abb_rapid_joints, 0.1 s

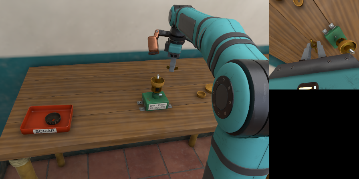R joints 9 3 94 0 83 -71, 682 -99 982, -1 0 -100, -88 47 0, 21. Camera -75 237 1416, 80 -18 -57, -18 -98 5
MoveAbsJ [9.1,3.1,94.0,-0.1,83.0,-71.2], vmax, fine, tool0;
g_MoveTo 20.8;

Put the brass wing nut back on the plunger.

MoveAbsJ [6.4,-0.2,93.3,0.0,87.2,-68.5], vmax, fine, tool0;
g_MoveTo 15.9;
